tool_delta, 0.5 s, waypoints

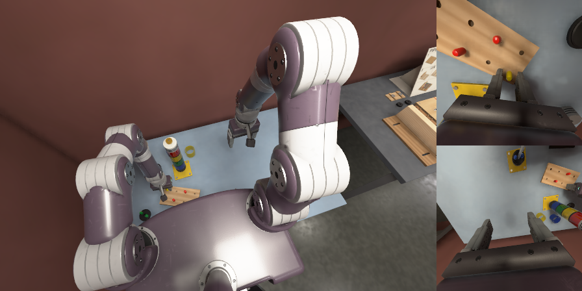R 88 608 367, 0 100 0, -95 0 -30, 76. L -275 959 281, 0 100 0, -98 0 -20, 30. Base. Camera 1000, 0 87 49, 100 0 0

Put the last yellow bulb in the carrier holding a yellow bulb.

R500500500 L501499504500500500470 B500500500
